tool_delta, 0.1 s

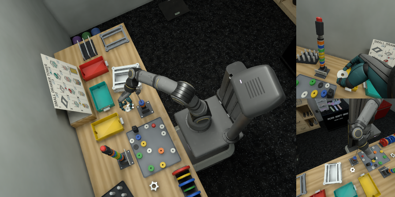R -310 1201 437, 13 84 -53, -97 0 -23, 15, tips 13 20 105, 13 57 105, 6 38 54. Base. Camera 2268, -15 92 37, 99 16 0

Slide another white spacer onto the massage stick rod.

R477477442495500508485t501508499i501493499m500500500 B500500500
